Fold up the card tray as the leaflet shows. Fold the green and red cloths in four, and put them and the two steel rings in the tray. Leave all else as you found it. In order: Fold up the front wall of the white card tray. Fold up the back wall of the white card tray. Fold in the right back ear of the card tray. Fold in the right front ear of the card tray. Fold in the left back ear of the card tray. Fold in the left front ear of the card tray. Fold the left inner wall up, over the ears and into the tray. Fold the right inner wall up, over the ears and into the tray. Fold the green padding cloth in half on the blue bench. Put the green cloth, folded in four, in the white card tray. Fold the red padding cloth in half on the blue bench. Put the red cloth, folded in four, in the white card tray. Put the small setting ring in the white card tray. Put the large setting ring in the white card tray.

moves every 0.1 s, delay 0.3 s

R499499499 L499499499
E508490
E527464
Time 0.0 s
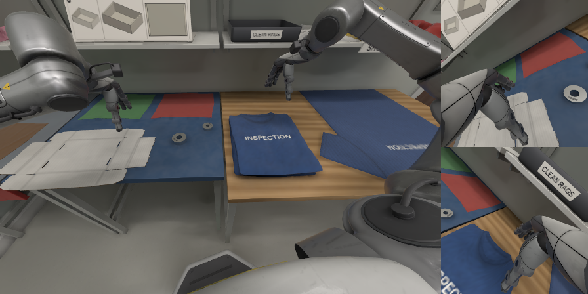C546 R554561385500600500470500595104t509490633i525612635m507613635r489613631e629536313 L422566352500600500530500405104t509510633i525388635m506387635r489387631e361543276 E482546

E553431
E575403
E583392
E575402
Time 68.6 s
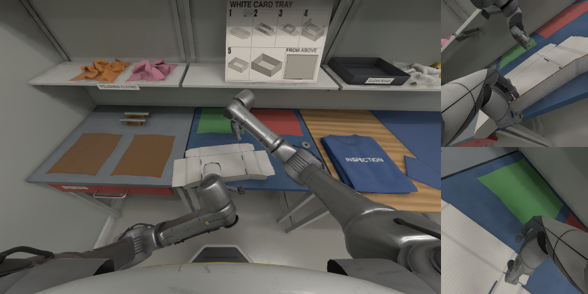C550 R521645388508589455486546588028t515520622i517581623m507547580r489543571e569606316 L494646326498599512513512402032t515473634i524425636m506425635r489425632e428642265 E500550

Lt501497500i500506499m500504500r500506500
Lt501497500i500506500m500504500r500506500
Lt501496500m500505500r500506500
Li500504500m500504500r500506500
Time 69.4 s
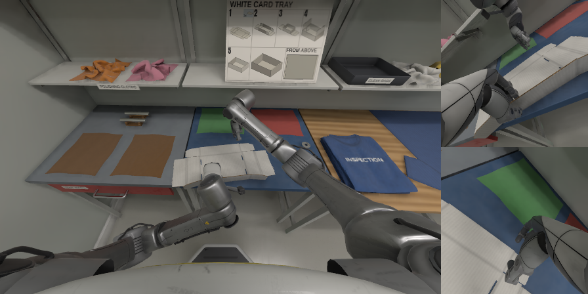C550 R521645388508589455486546588028t515520622i517581623m507547580r489543571e569606316 L494646326498599512513512402011t516464634i524438636m506435635r489438632e428642265 E500550

Lt500500501m500505500
Lt500499500i500502499m501500500r499500500
Lt501487495i499508496m500502498r500501499
Lt503475489i497513494m500504497r500503499
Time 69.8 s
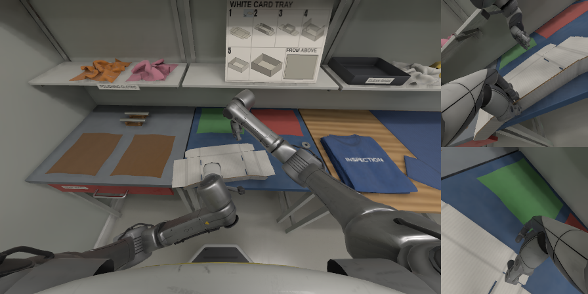C550 R521645388508589455486546588028t515520622i517581623m507547580r489543571e569606316 L494646326498599512513512402002t517461634i525443636m506441635r489443631e428642265 E500550

Lt504468485i496517492m499507496r500504498
Lt503470486i496518492
Lt503471486i496519491m499507496
Lt503471486m500507497
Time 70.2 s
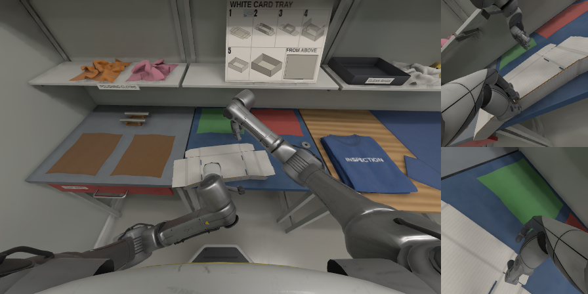C550 R521645388508589455486546588028t515520622i517581623m507547580r489543571e569606316 L494646326498599512513512402000t517459634i525444635m506443634r489444631e428642265 E500550

Lt503471486r501503499
Lt503471486m500506497
Lt503471486
Lt503471486
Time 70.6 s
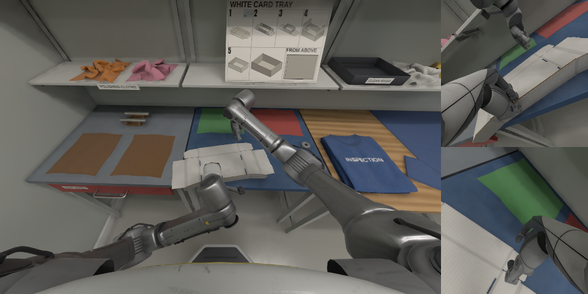C550 R521645388508589455486546588028t515520622i517581623m507547580r489543571e569606316 L494646326498599512513512402000t517458634i524444635m506444634r488445630e428642265 E500550

Lt503471486
L500499499501500500500t503471486
L500500498503500500500t503471486
L500501496505500501500t502471486
L500500495506500501500t502471486
L501500495507500501500t502471486r500504498
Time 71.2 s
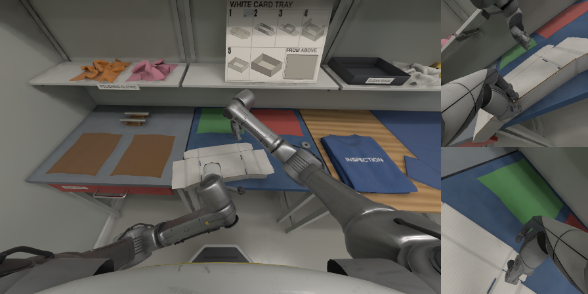C550 R521645388508589455486546588028t515520622i517581623m507547580r489543571e569606316 L494645326498599513513513402000t517458634i524444635m506444634r489445631e428642265 E500550

L501501495507500501500t502471486e496502491
L500501495507500501500t502471486e498503487
L500501495507500501500t502471486r500503499e499503486
L500501496506500501500t502471487e498502489
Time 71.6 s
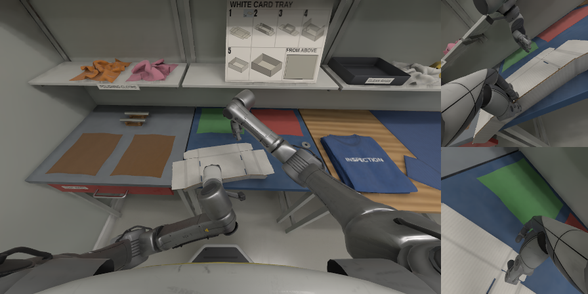C550 R521645388508589455486546588028t515520622i517581623m507547580r489543571e569606316 L494646325497598521512521403000t517458633i524444635m506444634r489445631e426642263 E500550

L501501496505500501500t502471487
L501501497504500500500t502471487
L500501498t502471486r500504498
Lt502471486
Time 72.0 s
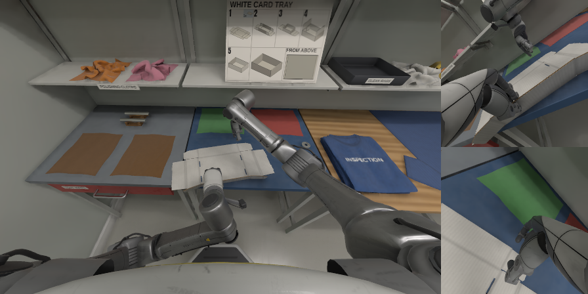C550 R521645388508589455486546588028t515520622i517581623m507547580r489543571e569606316 L495646324496595531512531406000t517457633i524444635m506444634r489445631e425643258 E500550

Lt502471486
Lt502471486r500503499
R501499496500501500500 L500499498497501500500t502471486
R504499491500502500500 L500497494492502499500t502472486
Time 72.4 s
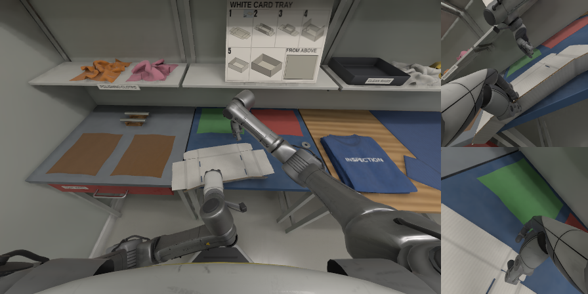C550 R521645388508589455486546588028t515520622i517581623m507547580r489543571e569606316 L495646324496594534512534407000t517457634i524444635m506444634r489445631e424643257 E500550

R507499487500503500500 L500496492490503499500t501472487
R507499486500504500500 L500497491494504499500t501472487
R506499487500504500500 L499498492497504500500t501472487
R506499487500504500500 L498499492498504500500t501472486
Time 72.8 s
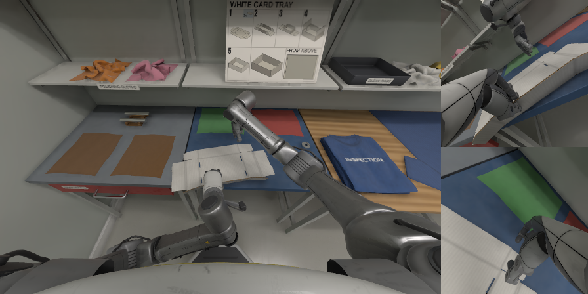C550 R522645385507589455488546588028t515520622i517581623m507547580r489543571e570607315 L495646322497596527510527404000t517457633i524444636m506444634r489445631e425643256 E500550

R506499487500503500500 L497499492498505500500t501472486
R507499487499503500500 L497499492498505500500t501472487
R506499487499503500500 L498499493498504500500t501472487
R506500487499504500500 L499499493498504500500t501472487
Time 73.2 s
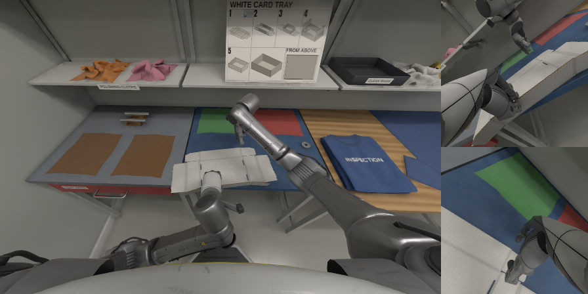C550 R525645380504589455493545589028t515520622i517581623m507547580r489543571e574611311 L495645319499597522504522403000t517458633i524444636m506444634r489445631e425643255 E500550

R506499487500504500500 L499499493498505500500t501472487
R506499486500503500500 L498499492498505500500t501472487
R505499489500502499500 L498499494498504500500t501472487e493498503
Lt501472487
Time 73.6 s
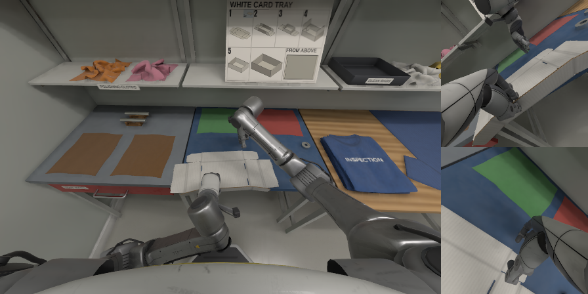C550 R527645375501589454497546589028t515520622i517581623m507547580r489543571e576614307 L494645316500598520498520402000t517458633i524444636m506444634r489445631e422643254 E500550

L500500499t501472487
R500499500499500500500 Lt501472487r500503499
R500499499 Lt500472487
L500500498501500500500t500472487
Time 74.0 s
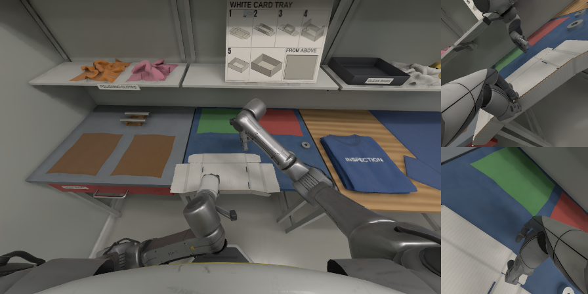C550 R529645372501589455500545589028t515520622i517581623m507547580r489543571e578617304 L493645314501598517493517402000t517458633i524444636m506444634r489445631e419643255 E500550

L500501497503500500500t500472487r500504498
L500501496505500500500t500472487
L499502496506500500500t500472487
L500502496506500500500t500472487
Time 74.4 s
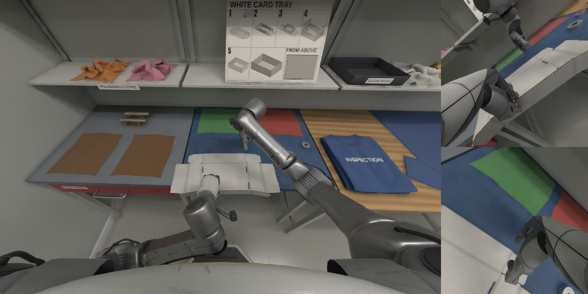C550 R529645372500589454500546589028t515520622i517581623m507547580r489543571e578617304 L493646314501598519494519402000t517458633i524444636m506444634r489445631e419643254 E500550

L500502496506500500500t500472487
L500503496505500500500t500472487
L500503496505500500500t500472487
L500501497504500500500t500472487m500505498
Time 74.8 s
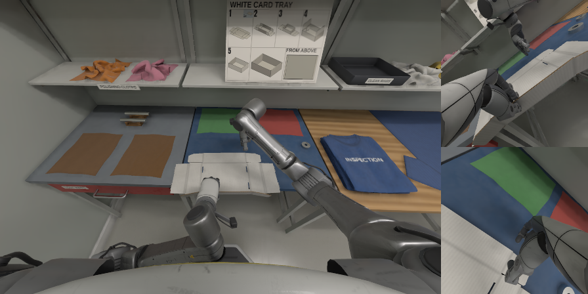C550 R529645372500589454500546589028t515520622i517581623m507547580r489543571e578617304 L493646313501596527494527404000t517458633i524444635m506444634r489445631e416642252 E500550

Lt500472487
L500500499t500472487
Lt500472487
Lt499472487
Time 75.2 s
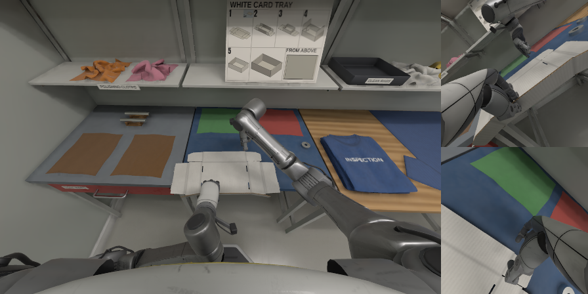C550 R529645372500589454500546589028t515520622i517581623m507547580r489543571e578616304 L493647312501594533494533406000t517458633i524444636m506444634r489445631e414642250 E500550

R500501498 L500500499t499472487
R499505497501499500500 L500500499501500500500t499472487
R499508496 L500501498502500500500t499472487
R499509496501499500500 L500501498502500500500t499472487
R499509495 Lt499472487
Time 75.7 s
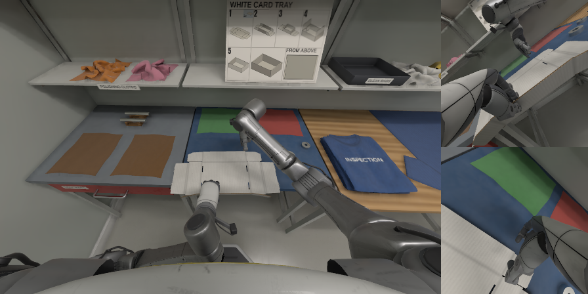C550 R529646371501589454500546589028t515520622i517581623m507547580r489543571e578617304 L493647312501594533494533406000t517458633i524444635m507444634r489445631e414642249 E500550

R499509495500499500500 Lt499472487
R499508495501499500500 Lt499472487
R499507494501499500500e505503496 Lt499472487
R499506491 Lt499472487
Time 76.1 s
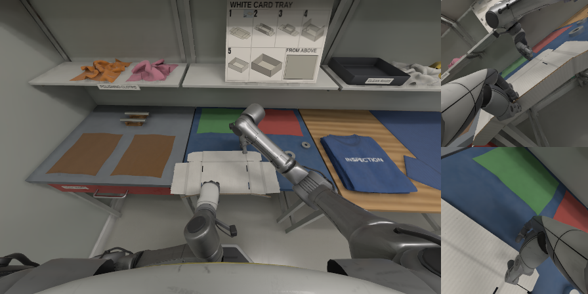C550 R529650370501589455499545589028t515520622i517581623m507547580r489543571e579619302 L493647312501594535494535407000t517458633i524444636m507444634r489445631e413642249 E500550

R500503490 Lt499472487
R500501489 Lt499472487
R500500489 Lt499472487
R499500489 Lt499472487
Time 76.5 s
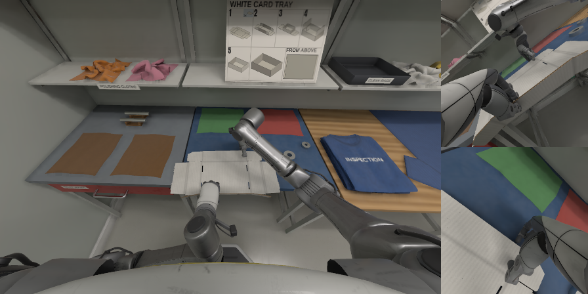C550 R528653367502590456498544590028t515520622i517581623m507547580r489543571e580620300 L493647312501594535494535407000t517458633i524444635m507444634r489445631e413642249 E500550

R499500489 Lt498472487
R500500491 Lt498472487
R500499495 Lt498472487
Lt498472487
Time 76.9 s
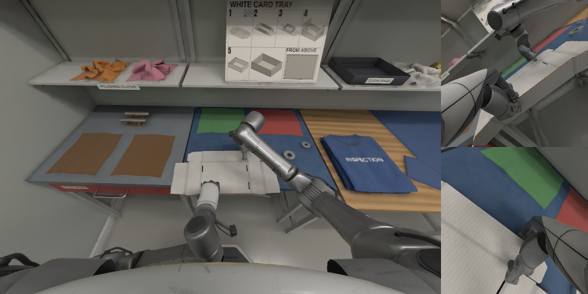C550 R528653363502590456498544590028t515520622i517581623m507547580r489543571e581622297 L493647312501594535494535407000t517458633i524444636m507444634r489445631e413642249 E500550

Lt498472487
Lt498472487
L500500500t498473487
L500499501498500500500t498473487
Rm500499501 L500499501497500500500t498473487e502499506
L500498501497500500500t498472487r500503499
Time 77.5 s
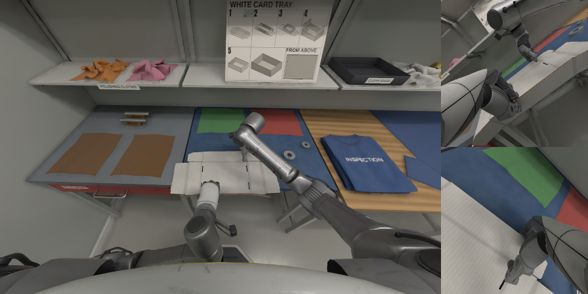C550 R528653361502590456498544590028t515520622i517581623m507547580r489543571e582623296 L493647312501594535494535407000t517458633i524444635m507444634r489445631e413642249 E500550

Lt498472487
Lt498472487
Rm500501499 Lt498473487r500504498
Lt498473487
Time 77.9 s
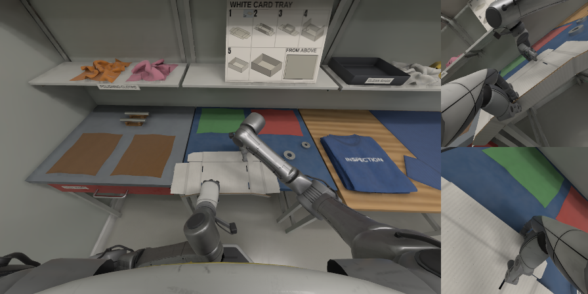C550 R528654361502590456498544590028t515520622i517581623m507547581r489543571e581623296 L493647312501595532494532405000t517458633i524444635m507444634r488445631e414642250 E500550

Lt498473487
Lt498486495i498510496m500503499r500502499
Lt500499500i500500501m500500501r500500501
Lt500501500i500499500m500499500r500499500
Lr500499500
Lt500500499i500499499m500499499r500498499
Li500495501m500498500r500498500
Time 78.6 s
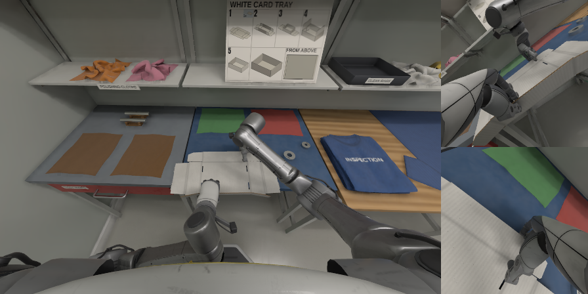C550 R528654361502590456498544590028t515520622i517581623m507547580r489543571e581623296 L493647312501595531494531405000t517459634i524444636m507444635r488445631e414642251 E500550

Lt500502499i500494499m500494500r500494500
Lt499507500i501484499m500490501r500488501
Lt498512500i501482497m500488501r500488500
Lt498512501i501484500m500487501r501490500
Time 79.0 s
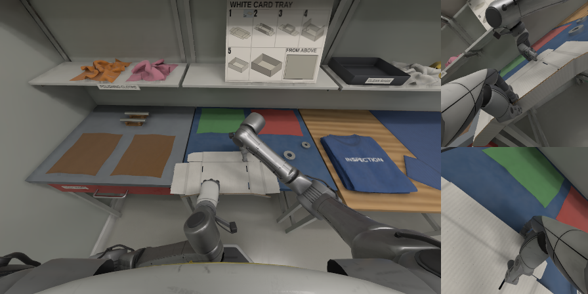C550 R528654361502590456498544590028t515520622i517581624m507547580r489543571e581623296 L493647312501595531494531405002t517462634i524445636m507443634r488443631e414642251 E500550

Lt498511500i500489500m500488500r501490500
Lt498510500i500491501m500488500r500488500
Lt498511500i500490500m500489500r500488500
Lt498511500i500489500m500489500r500487500
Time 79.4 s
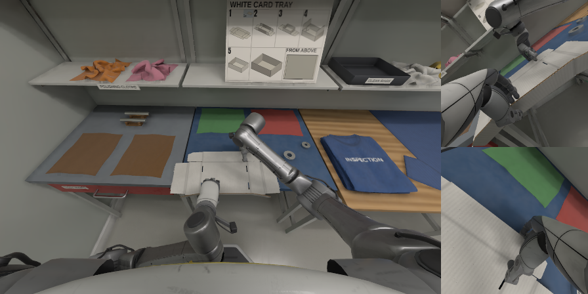C550 R528654361502590456498544590028t515520622i517581623m507547580r489543571e581623296 L493647312501595531494531405028t515472634i525427634m507430635r488431631e414642251 E500550

Lt498511500i500489500m500489500r500487500
Lt498511500i500489500m500489500r500487500
Lt498511500i500489500m500489500r500488500
Lt498511500i500489500m500489500r500489500
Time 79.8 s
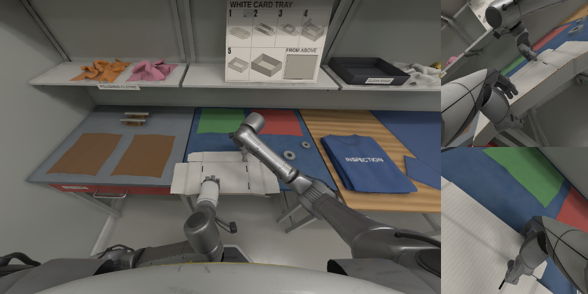C550 R528654361502590456498544590028t515520622i517581623m507547580r489543571e581623296 L493647312501595531494531405054t513485634i525415635m507415635r489416631e414642251 E500550

Lt498511500i500490500m500489500r500489500
Lt498511499i500491501m500489500r500489500
Lt499508499m500490500r500490500
Li500496500
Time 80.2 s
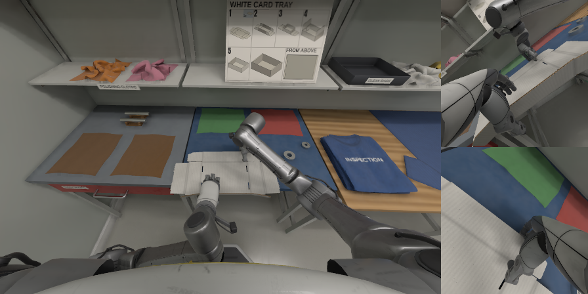C550 R528654361502590456498544590028t515520622i517581623m507547580r489543571e581623296 L493647312501595531494531405081t511498634i525400635m507401635r489400631e414642251 E500550

Li500497499
Li500497499
hold
Ri500499500
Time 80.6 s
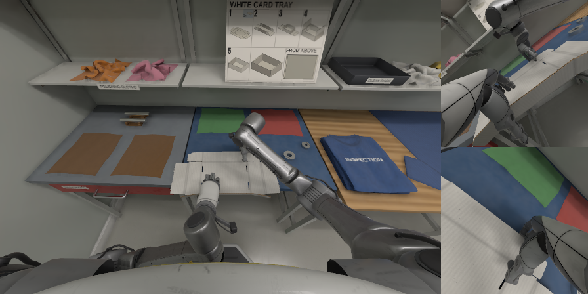C550 R528654361502590456498544590028t515520622i517581623m507547580r489543571e581623296 L493647312501595531494531405104t509510633i525391636m507389635r489388631e414642251 E500550

L500489498
L500472494
L500467494499504501500e519504500
L500476498498510502500e508501502
L499488503498515503500
L499494505498517503500
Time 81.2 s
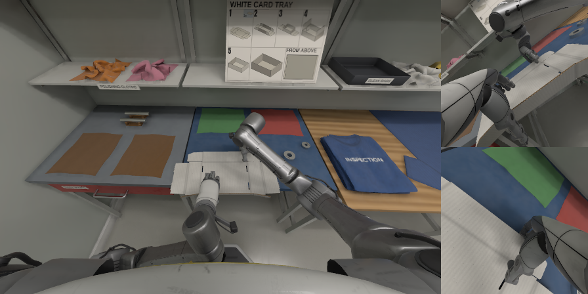C550 R528654361502590456498544590028t515520622i517581624m507547580r489543571e582623296 L493641311502595532494532405104t509510633i525389635m507388635r489387631e417643251 E500550

Ri499501500 L500496506497518503500
L500496505497518503500
L500496505497518503500e483491515
Ri500500499 L502496504497518503500e515509479
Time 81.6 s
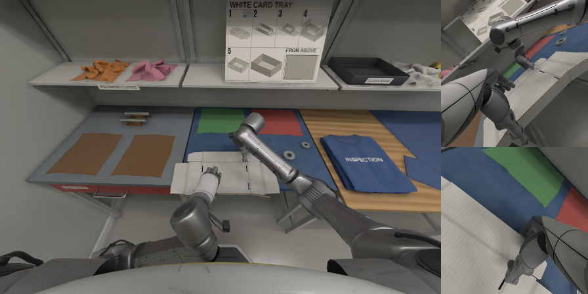C550 R528654361502590456498544590028t515520622i517581624m507547580r489543571e581623296 L493635312504596528474528408104t509510633i525389635m507388635r489387631e415642255 E500550

Ri500499500 L502495504497517502500e555524446
L501496504497517502500e581523438
L499498505498517503500e594511450
L499499506498517503500e561502485
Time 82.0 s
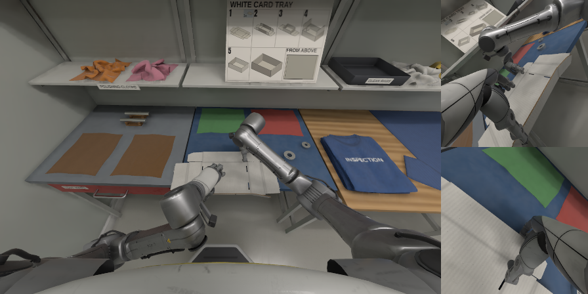C550 R528654361502590456498544590028t515520622i516582623m507547580r489543571e582623295 L494634314505597522449521417104t509510633i525389635m507388635r489387631e413640257 E500550

R500500500 L500500507498517503500e509499521
Ri500501500 L501502510498518504500e476497540
L501504512497518504500e465494545
L502505513497517503500e462490545
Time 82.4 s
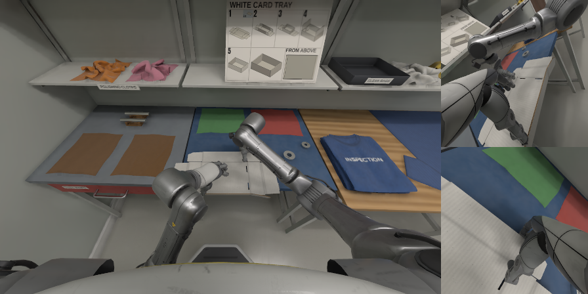C550 R528653361502590456498544590028t515520622i517581624m507547580r489543571e581623296 L494633317508598516430517430104t509510633i525389635m507388635r489387631e443646239 E500550

L503506514497517502500e463487544
L502507514496518502500e469485541
L502507514496518503500
L503507514497518503500
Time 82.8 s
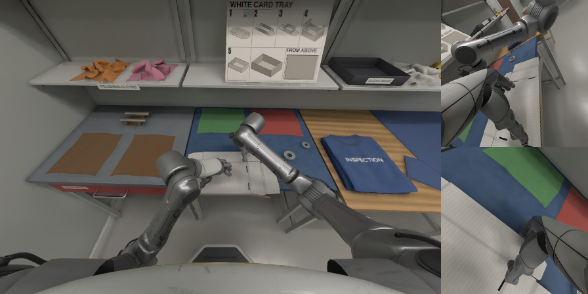C550 R528654361502590456498544590028t515520622i516582624m507547580r489543571e582623295 L495634321505599510412509454104t509510633i525389635m507388635r489387631e431644256 E500550

L503508514497517502500
L503508513497517502500
L502514511497515502500
L501528507498508501500
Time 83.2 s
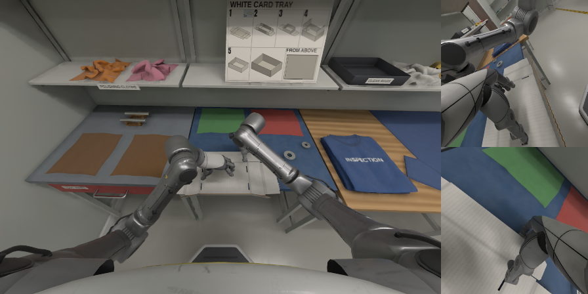C550 R528654361502590456498544590028t515520622i516582624m507547580r489543571e582623295 L497638327502600505402503479104t509510633i525389635m507388635r489387631e422638272 E500550

L500530502500503500500
L500517499
L500504498
L500500499500499500500
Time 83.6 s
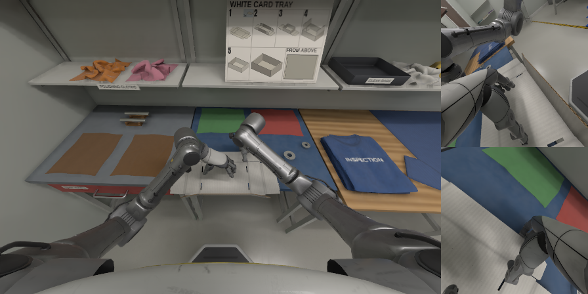C550 R528654361502590456498544590028t515520622i516582624m507547580r489543571e582623295 L497645332500600500400500499104t509510633i525389635m507388635r489387631e419634279 E500550

hold
hold
L500502499
L500505499
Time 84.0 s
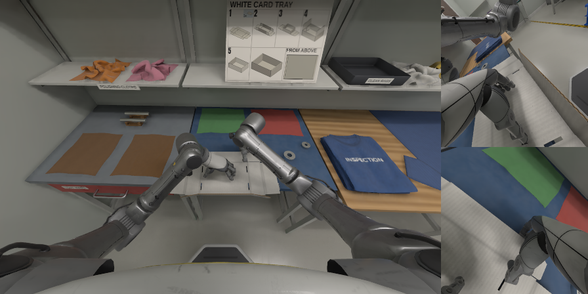C550 R528654361502590456498544590028t515520622i516582624m507547580r489543571e582623295 L497650332500600501400500500104t509510633i525389635m507388635r489387631e419635278 E500550

L500506500
L500506500e503502497
L500506499
L500506499
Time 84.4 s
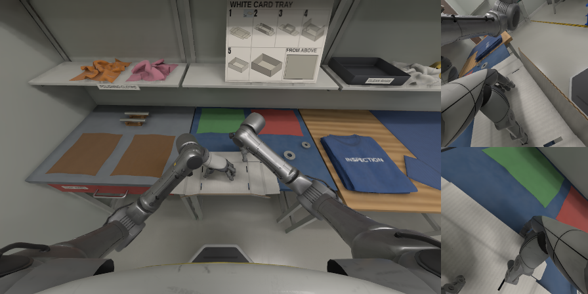C550 R528654361502590456498544590028t515520622i516582624m507547580r489543571e582623295 L498651332500600500400500500104t509510633i525389635m507388635r489387631e419635277 E500550

Ri500499500 L499507499m500499500
L499508500
Ri500498499 L500510500
Ri500497499 L500511500
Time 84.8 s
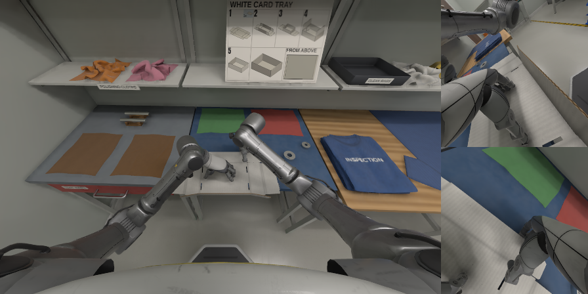C550 R528654361502590456498544590029t515520622i516582624m507547580r489543571e582623295 L498653333500600501400500499104t509510633i525389635m507388635r489387631e419636276 E500550

R501494499503499501500
R501491499505499501500i501496498 L499509499m499498502
R501489498506500500500i501495498 Li500498499m498498502
R501489496506500500500
